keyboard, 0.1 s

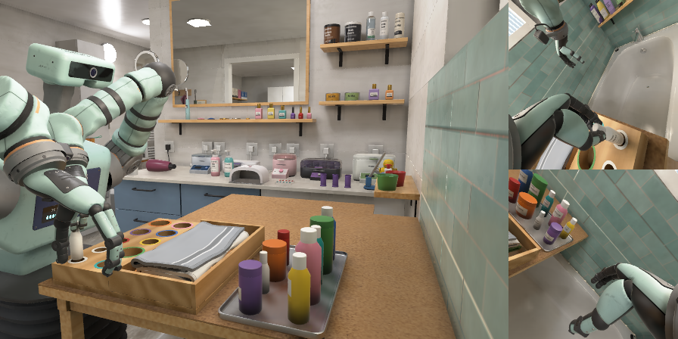R -205 165 407, 0 100 0, 94 0 -33, 66, tips 13 0 104, 18 78 105, 3 78 105. L -344 193 647, 1 100 -2, -65 2 76, 5, tips 13 -28 104, 18 -48 106, 4 -44 105. Base. Camera 307, 0 14 99, 100 0 0

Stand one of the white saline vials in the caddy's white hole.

R> x1 L> f2 x5 thumb 1 0 0 middle 0 -1 1
